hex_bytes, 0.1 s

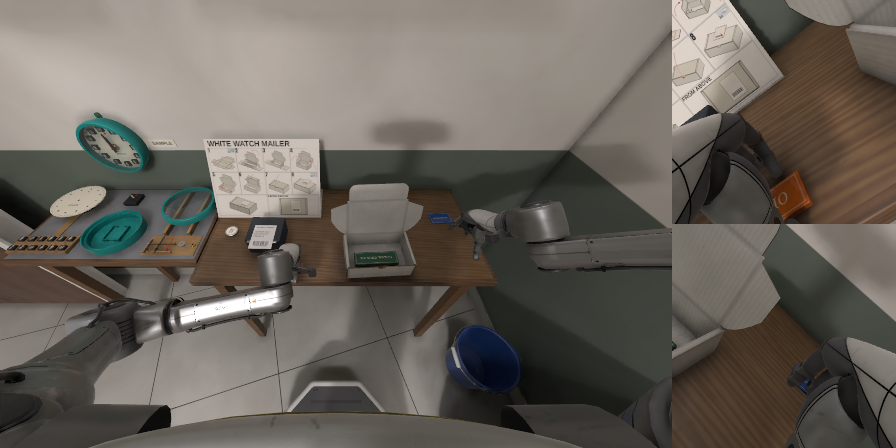R 389 555 417, 0 100 0, -22 0 98, 73, tips 9 -10 133, 16 110 135, 7 47 81, -11 43 72. L -134 672 388, 0 100 2, 2 2 -100, 28, tips 15 -20 122, 17 -81 123, 7 -47 80, -11 -43 71. Base. Head 0 49. Camera 1479, 0 75 66, 100 0 0

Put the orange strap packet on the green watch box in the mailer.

8008008008008008004DB800800800800800800800800800800800800800800800800800800C4A8087E1800806820800800800800800800800800800800800800
